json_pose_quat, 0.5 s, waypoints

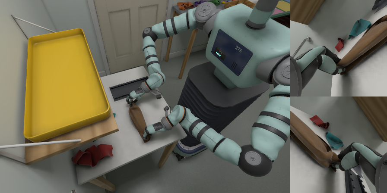R 546 -103 25, 40 0 -91, 91 0 40, 0, tips 12 29 105, 18 40 105, 3 40 105. L 544 103 25, 40 0 -91, -91 -1 -40, 0, tips 13 -27 105, 19 -39 105, 4 -40 106. Base. Camera 673 336 709, -26 -53 -80, -91 40 3
{"right": {"position": [0.546, -0.103, 0.025], "rotation": [0.146, 0.691, 0.693, 0.146], "gripper": 0.000, "thumb": [0.012, 0.029, 0.105], "index": [0.018, 0.040, 0.105], "middle": [0.003, 0.040, 0.105]}, "left": {"position": [0.544, 0.103, 0.025], "rotation": [0.146, -0.694, 0.690, -0.147], "gripper": 0.000, "thumb": [0.013, -0.027, 0.105], "index": [0.019, -0.039, 0.105], "middle": [0.004, -0.040, 0.106]}, "base": [0.000, 0.000, 0.000]}

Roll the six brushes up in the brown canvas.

{"right": {"position": [0.546, -0.102, 0.023], "rotation": [0.126, 0.694, 0.696, 0.130], "gripper": 0.018, "thumb": [0.012, 0.020, 0.105], "index": [0.018, 0.059, 0.106], "middle": [0.003, 0.059, 0.106]}, "left": {"position": [0.544, 0.103, 0.024], "rotation": [0.127, -0.697, 0.693, -0.129], "gripper": 0.022, "thumb": [0.013, -0.019, 0.104], "index": [0.018, -0.059, 0.105], "middle": [0.003, -0.061, 0.106]}}
